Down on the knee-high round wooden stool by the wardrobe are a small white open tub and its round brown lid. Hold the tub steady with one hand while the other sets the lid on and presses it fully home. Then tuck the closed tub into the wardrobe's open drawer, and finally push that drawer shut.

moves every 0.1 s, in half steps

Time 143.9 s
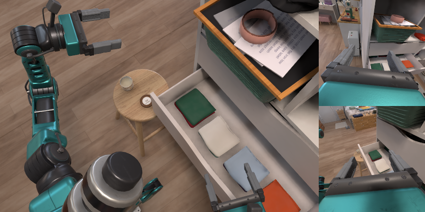C567 R532686281481534592596489524094e539727187 L461649369590527535535504407094e390705353

hold
L497518506499498501500
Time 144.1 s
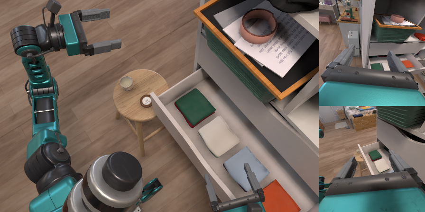C567 R532685281481534592596489524094e539727187 L461650369590527535536504407094e390705353

L493548513496492504500
L490574518493488507500
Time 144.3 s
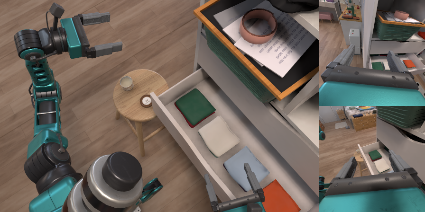C567 R532686281481534592596489524094e539727187 L460656371588529538539502408094e391709351

L487590524490486510500
L485600525490486510500
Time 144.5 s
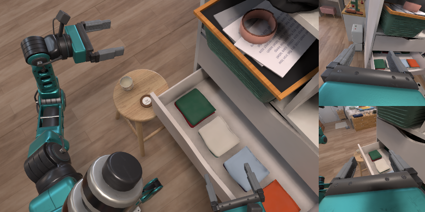C567 R532686281481534592596489524094e539727187 L458667374585534541544500410094e392717348

L485600525490486510500
L484600527490484510500
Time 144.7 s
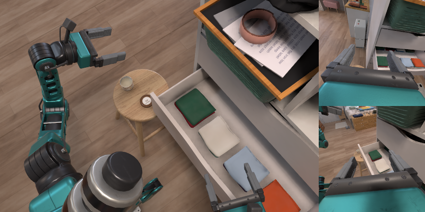C567 R532686281481534592596489524094e539727187 L456678377581538544549498413094e393725342

L484600527490484510500
L485600525489486511500
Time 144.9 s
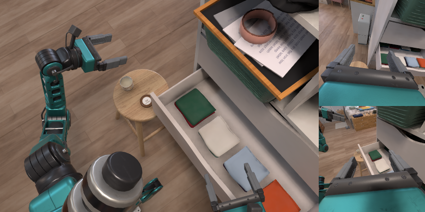C567 R532685281481534592596489524094e539727187 L455689380577543547554497416094e393732335

L485600525490486513500
L485600525491484511500
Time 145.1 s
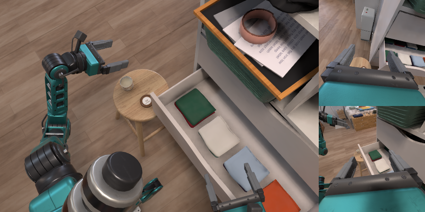C567 R532685281481534592596489524094e539727187 L453700382572548550558496419094e392737329

L483600525490484510500e498540441
L483600525490486510500e500534442
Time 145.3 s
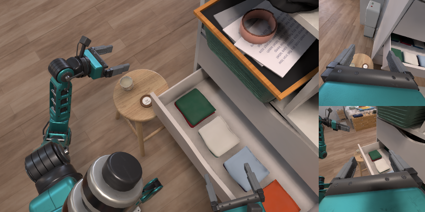C567 R532686281481534592596489524094e539727187 L451712385568552552563495423094e391742322

L484600524490486510500
L484600524490484510500
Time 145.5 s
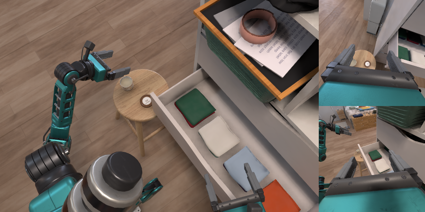C567 R532685281481534592596489524094e539727187 L449723388563557553568495426094e391745316

L484600524490484510500
L484600524490484510500
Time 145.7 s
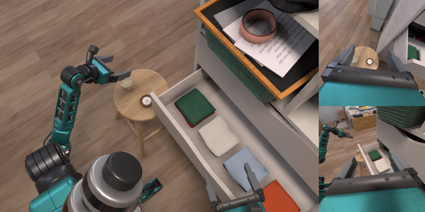C567 R532686281481534592596489524094e539727187 L447734391557561555572494431094e391747311

L484598524490486510500
L484598524490486510500e512512472
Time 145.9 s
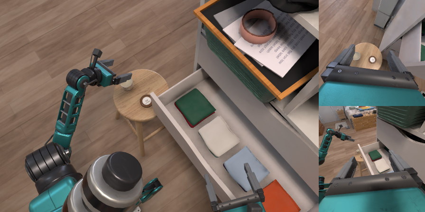C567 R532685281481534592596489524094e539727187 L446745393552565555576495435094e391748307

L483600522490484510500e516512476
L484598524490484510500e516510482
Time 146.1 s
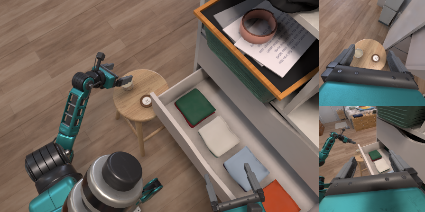C567 R532686281481534592596489524094e539727187 L444756396546569555580495440094e393750304

L483598522490484510500e516508488
L483598522490486510500e517508492
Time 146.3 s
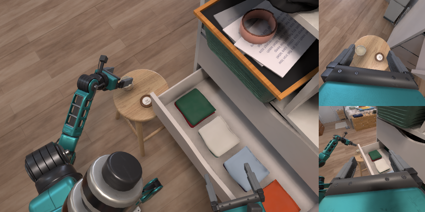C567 R532686281481534592596489524094e539727187 L442767398540573555583496445094e394750303

L483600522490486510500
L484598524491484511500
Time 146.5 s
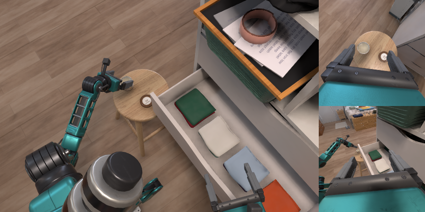C567 R532686281481534592596489524094e539727187 L440779401534577554586497450094e396751303

L483596522493484510500
L486590520491486508500
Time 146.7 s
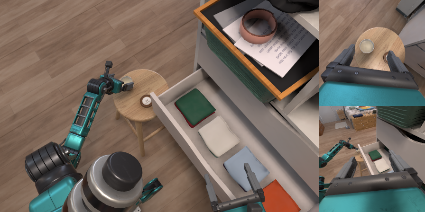C567 R532686281481534592596489524094e539727187 L438789403528580553589499455094e399751304

L488576517493488507500
L491548511494492506500
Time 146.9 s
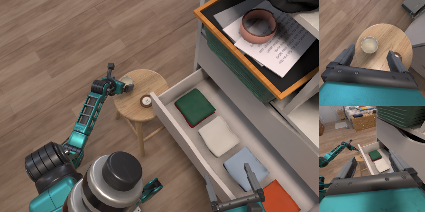C567 R532686281481534592596489524094e539727187 L437797405524582552591500458094e401751306

L496518504
L499502501
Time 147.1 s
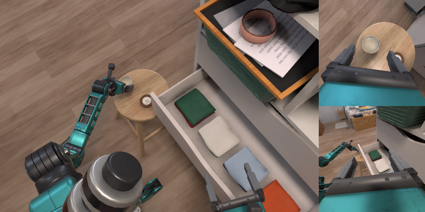C567 R532685281481534592596489524094e539727187 L437798405523582552591500459094e402751307

hold
hold
L501512510
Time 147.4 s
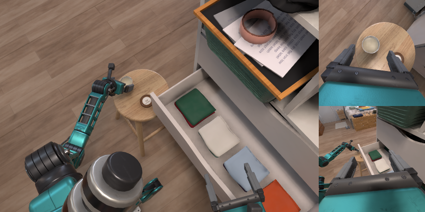C567 R532685281481534592596489524094e539727187 L437799406523582552591500459094e402751307

L507530524
L512542533
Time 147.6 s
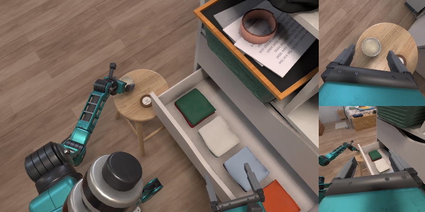C567 R532686281481534592596489524094e539727187 L438803409523582552591500459094e403751309

L514546531e512488538
L512540527e509488536
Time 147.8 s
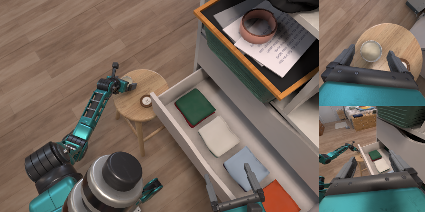C567 R532686281481534592596489524094e539727187 L439808412523582552591500459094e405749314

L508532520e512490527
L505518511
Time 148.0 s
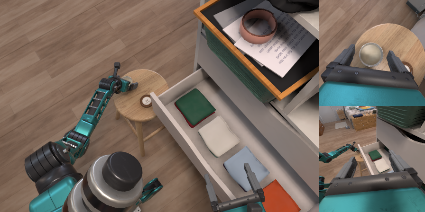C567 R532685281481534592596489524094e539727187 L440811414523582552591500459094e406748317

L501506504
hold
L500500500500500500460
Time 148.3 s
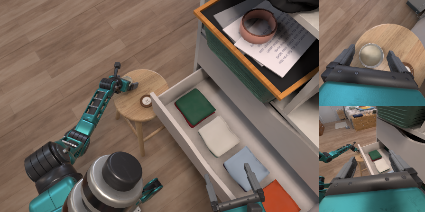C567 R532686281481534592596489524094e539727187 L440811415523582552591500459094e407748318

L500500500500500500460
L500500500500500500460
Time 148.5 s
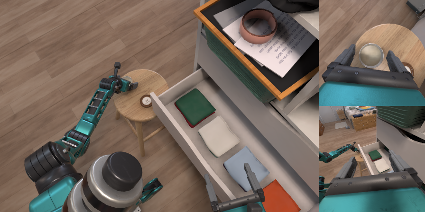C567 R532686281481534592596489524094e539727187 L440811415523582552591500459087e407748318

L500500500500500500460
L500500500500498500460
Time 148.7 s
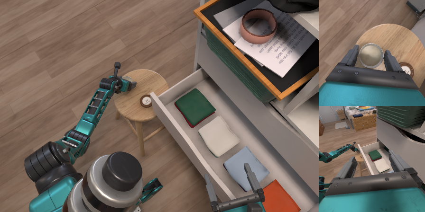C567 R532686281481534592596489524094e539727187 L440811415523582552591500459069e407748318

L500500500500498500460
L500500500500500500460
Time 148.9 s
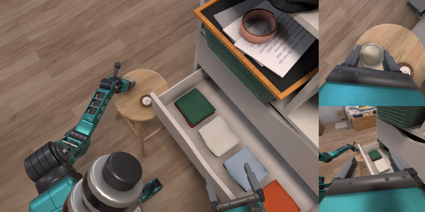C567 R532686281481534592596489524094e539727187 L440811415523582552592500460063e407748318

L500500500500502500490
L500500500500500500490
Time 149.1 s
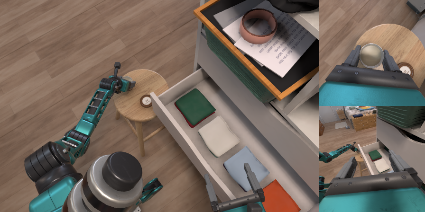C567 R532686281481534592596489524094e539727187 L440811415523582552591500459063e407748318

L500500500500500500490
hold
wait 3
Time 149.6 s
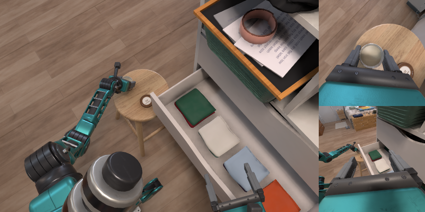C567 R532686281481534592596489524094e539727187 L440811415523582552591500459063e407748318

R486526503501502501500 L497474489
R470554507504502501500 L496448476500502500500
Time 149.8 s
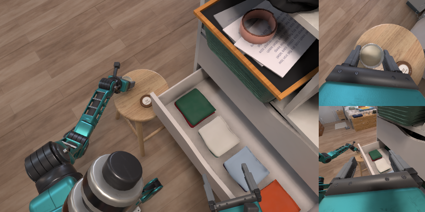C567 R529690281482533593597490523094e538729186 L440807413523582552591500459063e406748316

R457572508506502503500 L502440459501506499500
R452582511507504504500 L508448439500510500500
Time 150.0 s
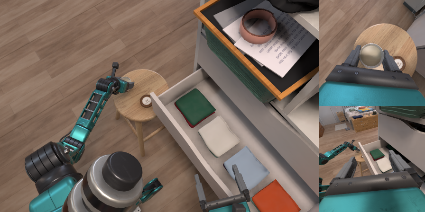C567 R525698282482531593597490522094e531735183 L440801407525582551590500456063e402750312

R452586511507506504500 L515462421500516500500
R452588511507504504500 L523476408500520500500e470510432
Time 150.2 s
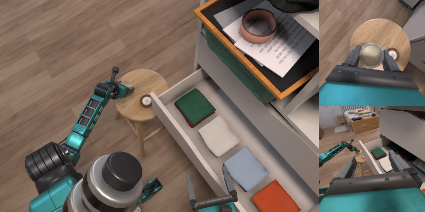C567 R519708283484528595598491520094e522741179 L442797398528582550587500450063e398751305

R450588512506504503500 L524484401500520500500
R450588509506504503500 L526482400499520499500
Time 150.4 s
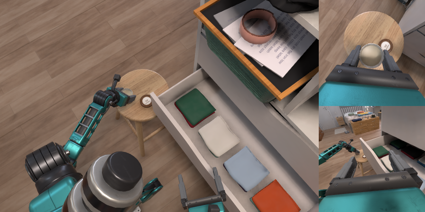C567 R513718285485525596598492518094e512746175 L445796387531582548583500444063e395752297

R450588509507504504500 L526482400499522499500
R452588511506504506500 L527482401500522500500
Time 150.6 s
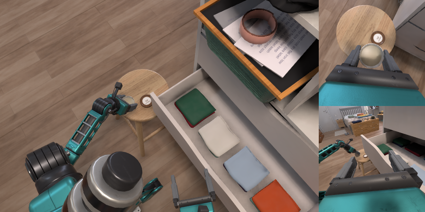C567 R508728286486522596598493516094e502748170 L447794376535582545578500438063e391751290

R452586511504504504500 L528484403500522500500
R452588511506504503500 L531484406499524499500
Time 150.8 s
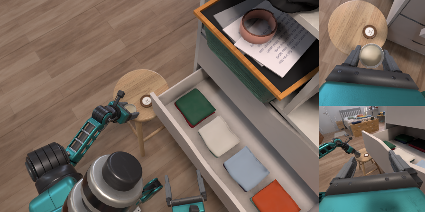C567 R502737287487520597599494515094e494749167 L451792365539582542573500431063e388751284

R452588511507504504500 L533484410499526499500e479490456
R452588511507504504500 L537484414500528500500
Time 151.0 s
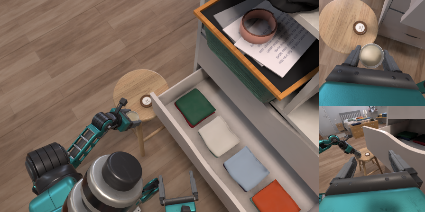C567 R497747288488517598599496513094e489749164 L454790356543582537565500424063e386749279

R452588511506504503500 L540484417500530500500
R452588511504504504500 L541484421500530500500
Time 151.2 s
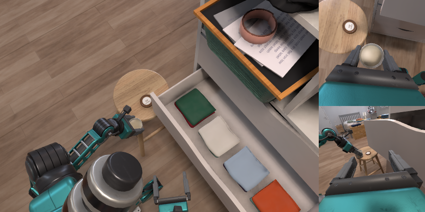C567 R491757290489515598599497511094e487749163 L459788347547582532556500417063e384748276

R449586510506504506500 L544486427499530499500
R450586512507504504500 L546486430499532499500
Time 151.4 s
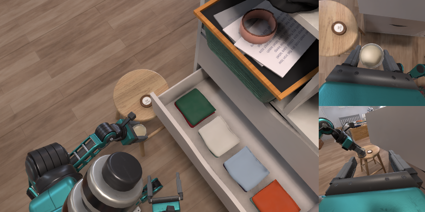C567 R485766291491512599600499510094e490749163 L464787339551582526546500411063e382747274

R459586515506504503500e588498545 L548486431500534500500
R466582522503504503500e549506559 L548486431500534500500
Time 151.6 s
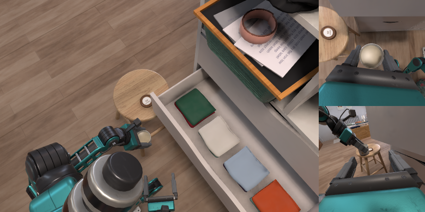C567 R481776293492510599600499508094e501748168 L469785331553582520534500406063e382747275

R471562536503502503500e516514565 L546484433500534500500
R485544542e503514561 L545486434500534500500
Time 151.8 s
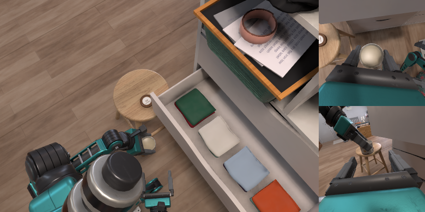C567 R479782297493509599600500507094e503750175 L474784324555582513522501402063e382748277

R494522528e499508537 L541488441499530499500
R498506510e500502511 L532488452499524499500
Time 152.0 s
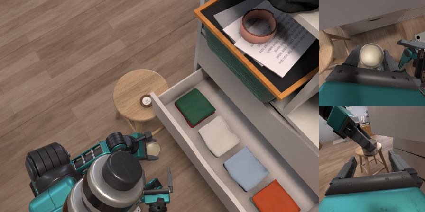C567 R478784300493509599600500507094e503751180 L479782318557582506511500401063e383748279

R500502500e500502500 L519492473500514500500
Re499502499
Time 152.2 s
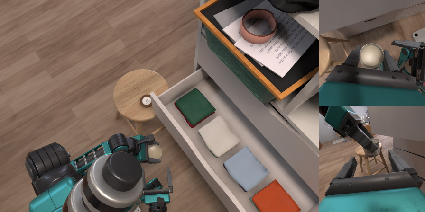C567 R478784300493509599600500507094e503751180 L480782315557582504507500400063e384749280

hold
hold
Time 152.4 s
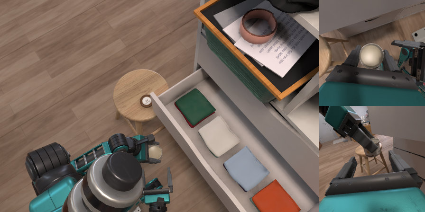C567 R478784299493509599600500507094e503751180 L480782315557582504507500400063e385749280

R498502530
R496506559
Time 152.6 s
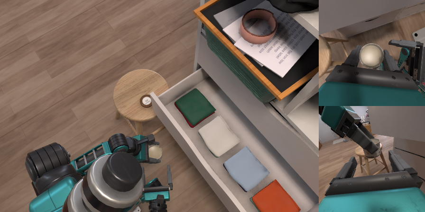C567 R478784304493509599600500507094e502752182 L480782315557582504507500400063e385749280

R496506571
R495506566500500500500
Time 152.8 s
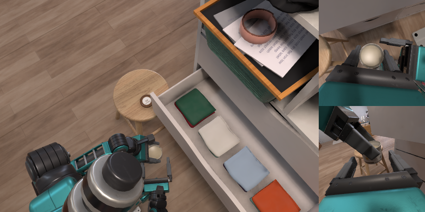C567 R478785312493509599600500507094e501753190 L480782315557582504507500400063e385749280

R495504555
R498504538
